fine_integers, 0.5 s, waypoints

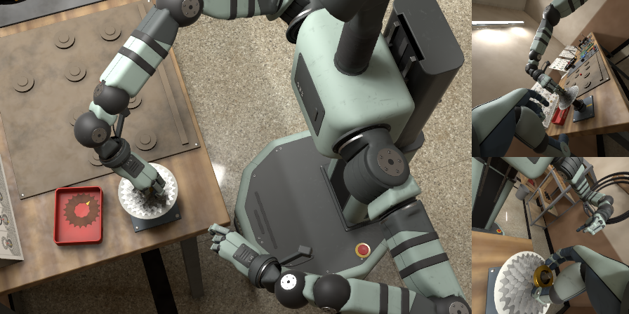R 501 44 993, 0 0 -100, -61 79 0, 44, tips 12 11 105, 20 67 105, 6 67 106, -9 33 56. L 389 232 1030, 27 -39 -88, -50 73 -47, 38, tips 13 -5 96, 13 -75 97, 5 -36 62, -8 -34 56. Base. Camera 506 592 2453, -13 -35 -93, -95 31 1
50127,4438,99344,-10191,29709,16,4352,1247,1099,10489,1991,6697,10525,561,6725,10557,-870,3336,5553,38867,23220,103000,-8586,27865,-7035,3805,1276,-478,9607,1276,-7455,9674,531,-3631,6228,-845,-3367,5550,0,0,0

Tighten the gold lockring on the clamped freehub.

50149,4335,99223,-19929,24304,8,3389,1247,1599,10489,1992,6189,10525,561,6100,10557,-872,3336,5563,38858,23244,103000,-8579,27865,-7036,3783,1277,-479,9524,1280,-7451,9679,533,-3637,6193,-843,-3367,5560,12,-1,1
